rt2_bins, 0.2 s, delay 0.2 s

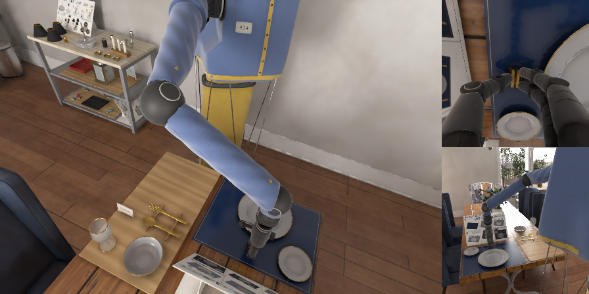R 802 -72 802, 0 0 -100, -83 56 0, 11, tips 0 -17 176, 15 17 178, -15 16 178. Camera 1159 -369 1758, -68 20 -70, 18 98 10

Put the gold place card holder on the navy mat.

0 128 128 127 128 129 128 255 128 128 128 128 128 128 128 128 128
